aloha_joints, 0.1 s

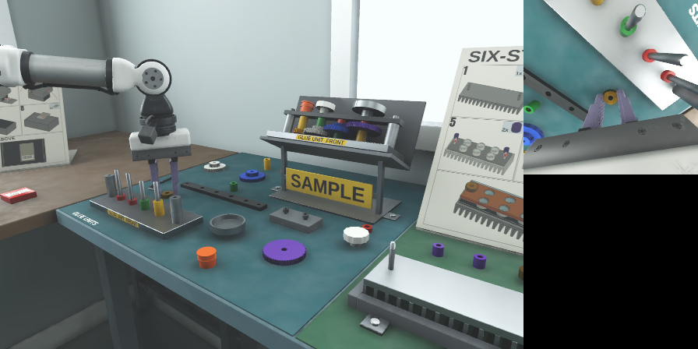R joints -68 90 98 112 93 82 91, 689 95 13, 0 0 -100, -70 71 0, 24. Torso joints 632. Base. Camera 165 -443 269, 82 49 -30, 50 -87 -4
[-1.179, 1.571, 1.714, 1.954, 1.626, 1.438, 1.583, 0.22, 0.632, 0.000, 0.000, 0.000]

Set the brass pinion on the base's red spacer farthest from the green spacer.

[-1.182, 1.586, 1.695, 1.959, 1.606, 1.451, 1.583, 0.00, 0.632, 0.000, 0.000, 0.000]
